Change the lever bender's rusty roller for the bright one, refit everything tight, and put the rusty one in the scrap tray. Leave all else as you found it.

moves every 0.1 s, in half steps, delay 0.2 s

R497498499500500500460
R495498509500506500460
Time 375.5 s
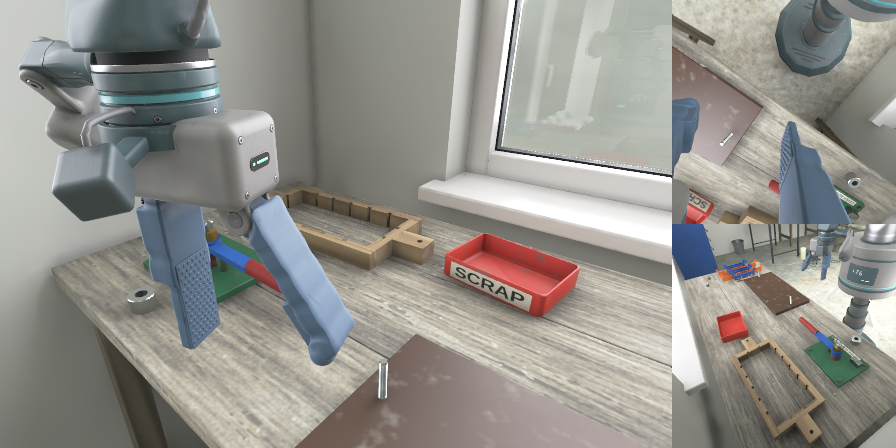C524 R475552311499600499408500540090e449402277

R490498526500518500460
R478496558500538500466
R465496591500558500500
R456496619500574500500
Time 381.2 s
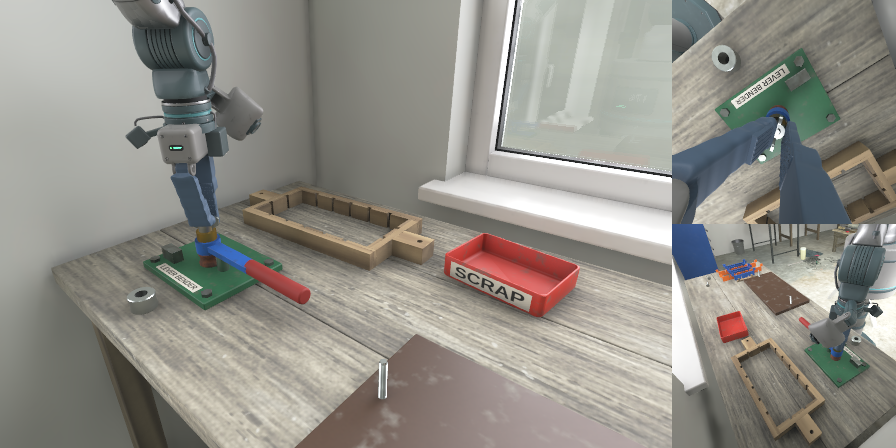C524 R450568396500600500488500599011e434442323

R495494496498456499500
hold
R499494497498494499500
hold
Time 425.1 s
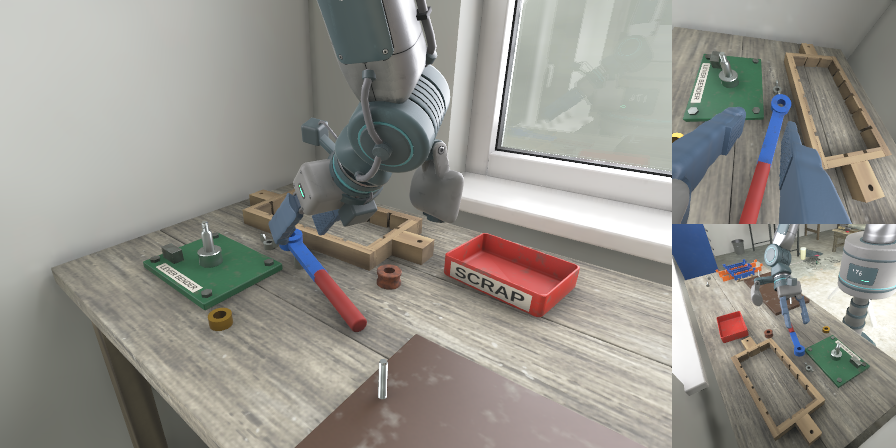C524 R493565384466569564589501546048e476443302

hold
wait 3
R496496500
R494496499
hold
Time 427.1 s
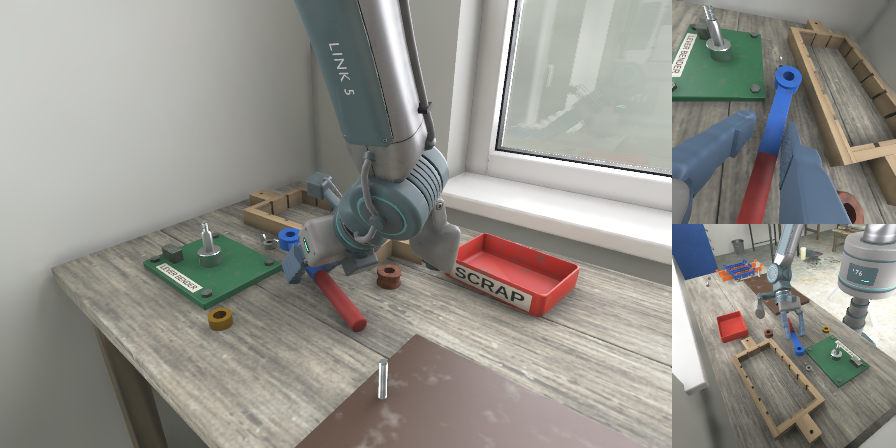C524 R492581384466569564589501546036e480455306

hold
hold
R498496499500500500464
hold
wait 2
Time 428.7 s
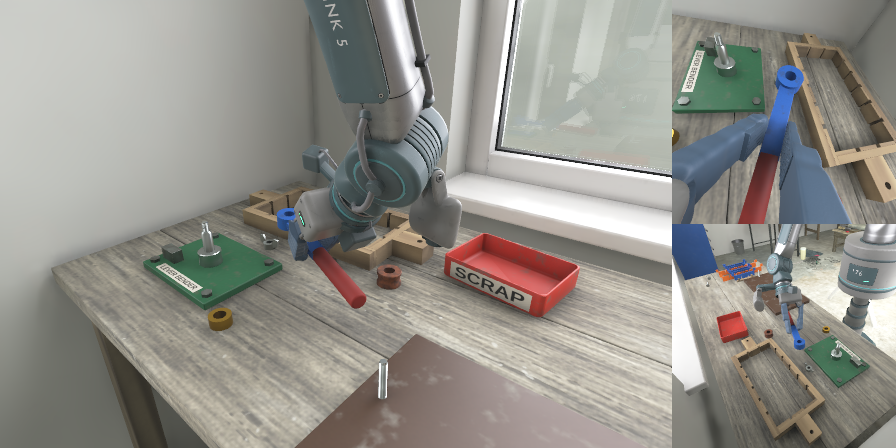C524 R491568384466569564588500547021e475442302

R405476495489466491500
R402488495490464493500
R418496495492470497500
R443502496496478499500
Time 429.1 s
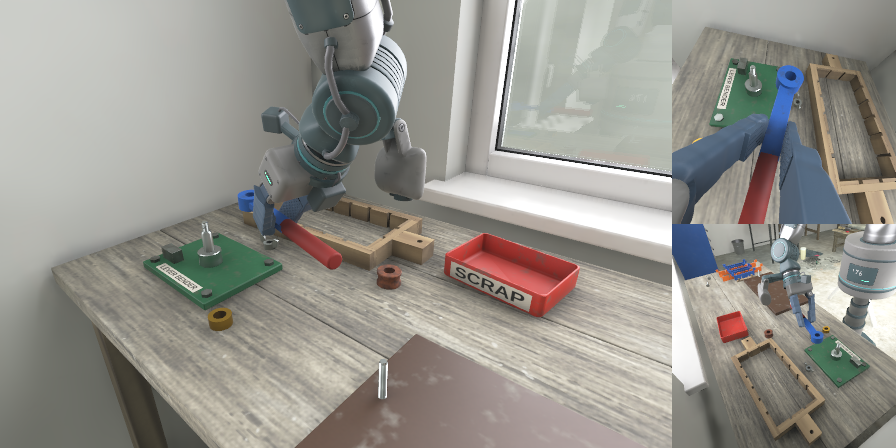C524 R476561383459575552578499563021e466435305

R469502495497488500500
R487500496
R497496497500498500500
hold
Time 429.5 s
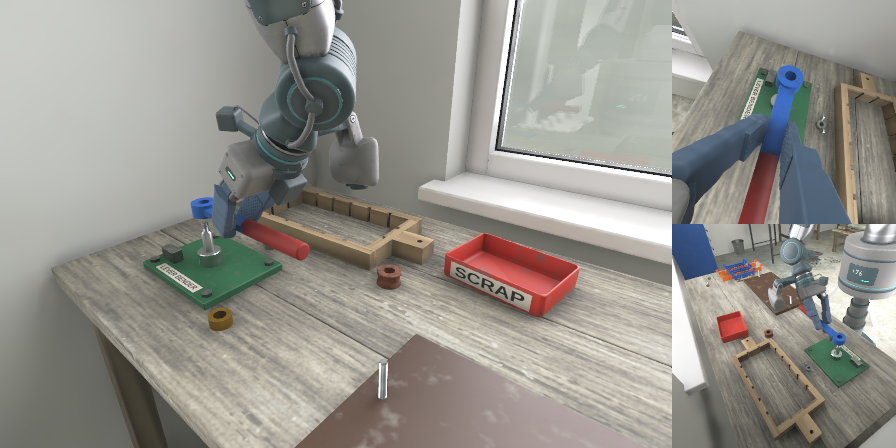C524 R466562383453577543568500573021e463436307

hold
R499502499
R499510499
R499520499499500499500
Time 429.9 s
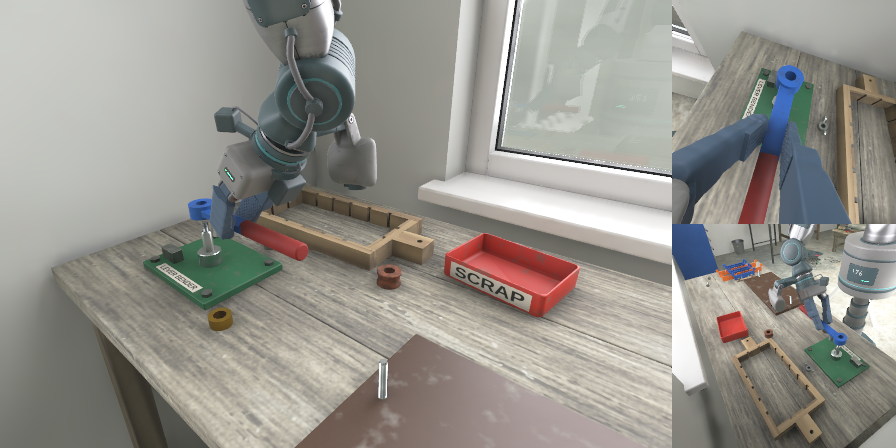C524 R466562383453577543568500573021e463436307

R500524497497500497500
R499524496493500493500
R499520496491500490500
R499520499488500487500
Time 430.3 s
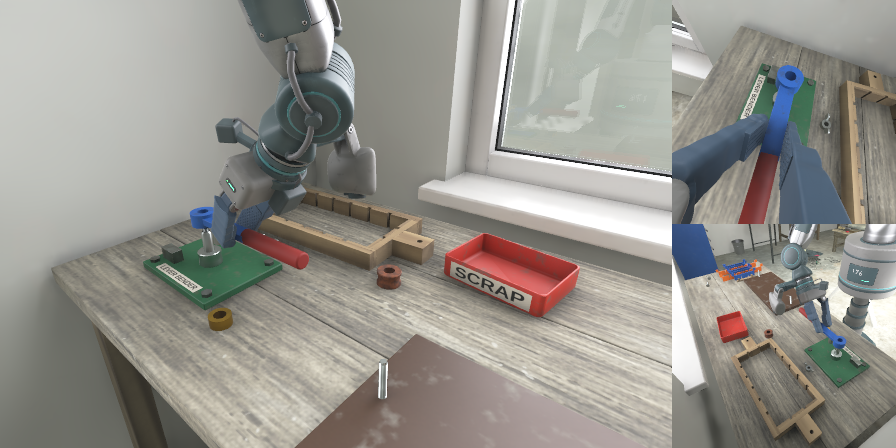C524 R466567383454578542568500574021e464439309

R500524497488500487500
R500526497489500488500
R500528497492502491500
R500526497495502491500
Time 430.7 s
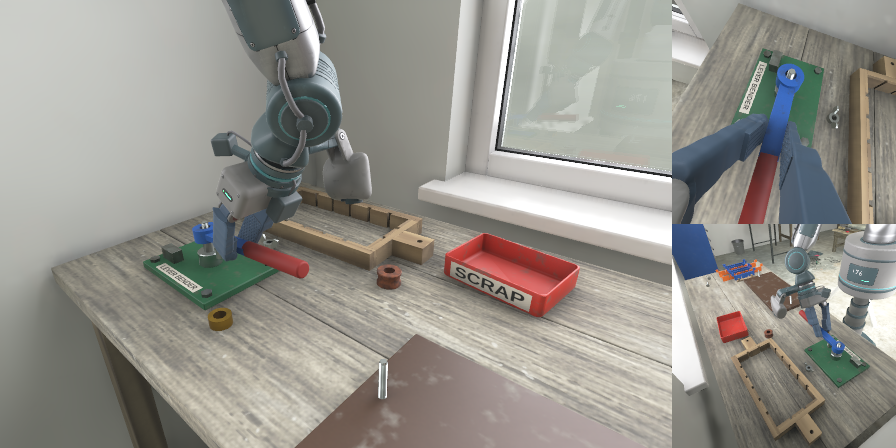C524 R466572383460584536568501574021e461441311

R500518497496500493500
R500506497
hold
hold
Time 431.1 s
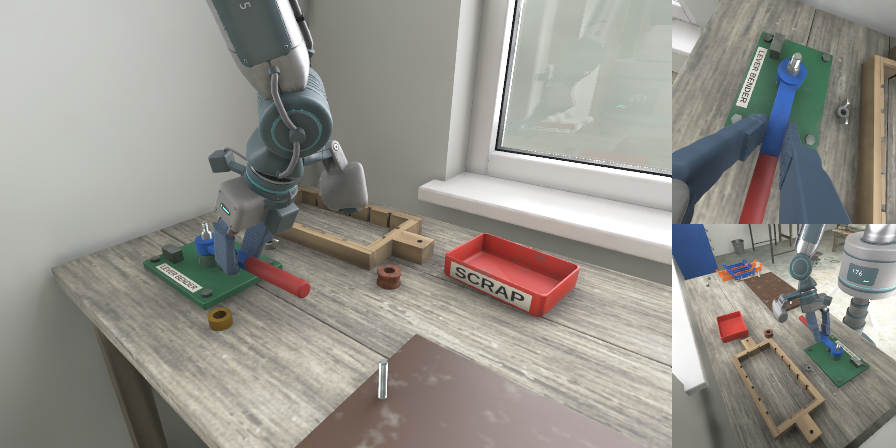C524 R466577382464587533568500574021e461443313

R497500497499500499521
hold
hold
hold
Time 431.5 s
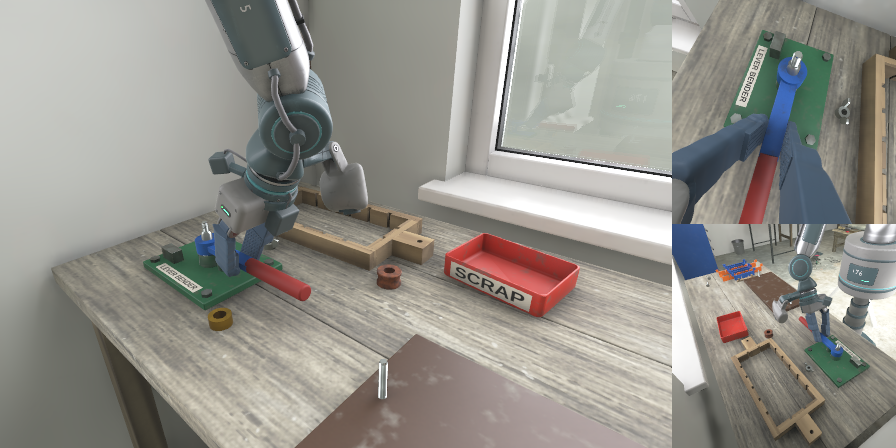C524 R466577382464587534568500574021e461443313

R499498499
hold
hold
R500492500
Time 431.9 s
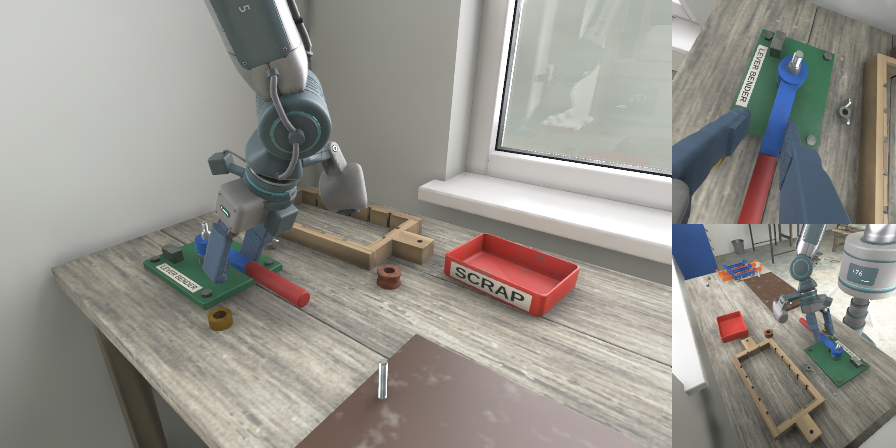C524 R466577382464587533568500574042e460443313

R503482503
R503456500500502500500
R502434493501504501500
R497432473506510503500
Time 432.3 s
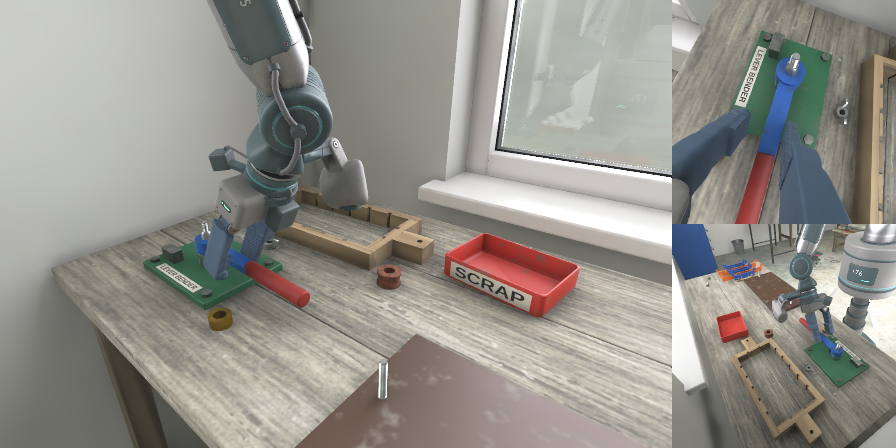C524 R467572383465587533568500573042e460441312

R493450455508518506500
R491480431510528510500
R491502420512532511500
R491512427512528510500
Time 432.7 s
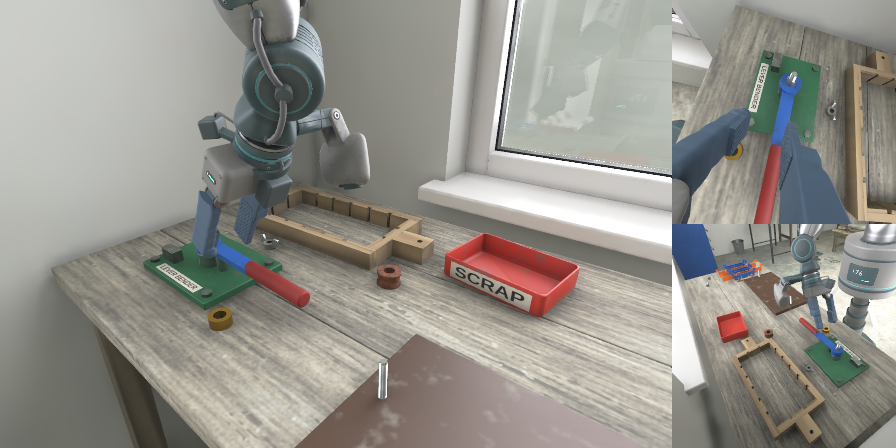C524 R465564375466584542576499565042e459429305

R493508450510518507500
R495504475504508505500
hold
hold
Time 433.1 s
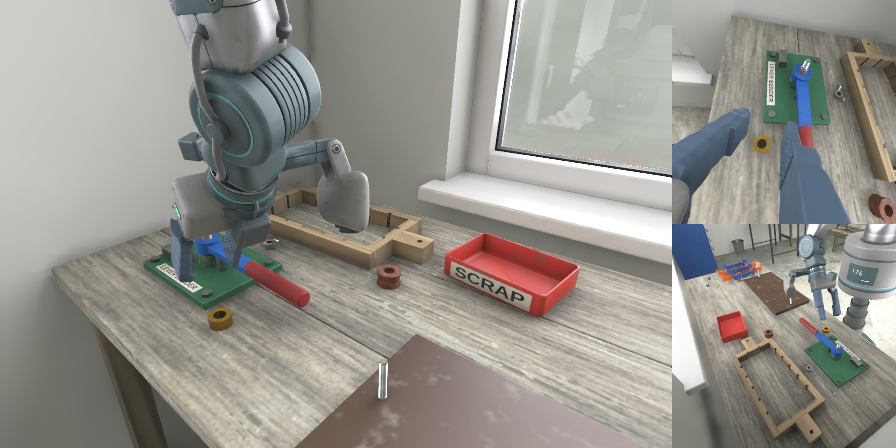C524 R464566364468579552585500553042e462427301

hold
hold
R497506498
R498518496
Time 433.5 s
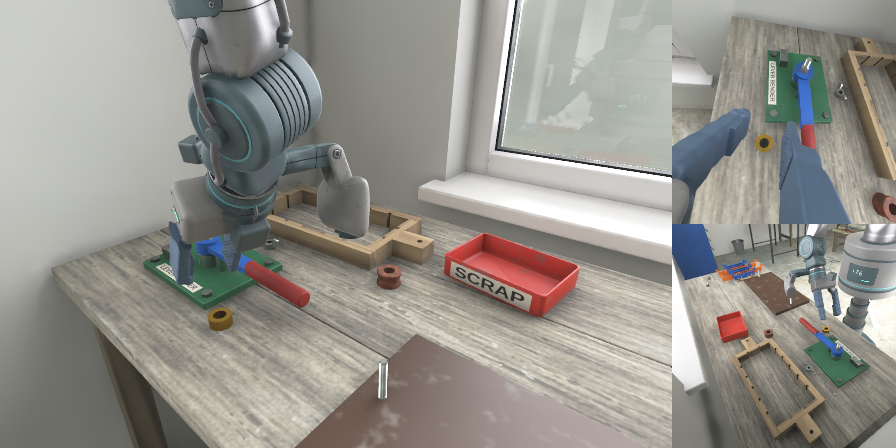C524 R464566364468580551585500553042e463427301

R498536496
R499546497
R497552498
R497548498
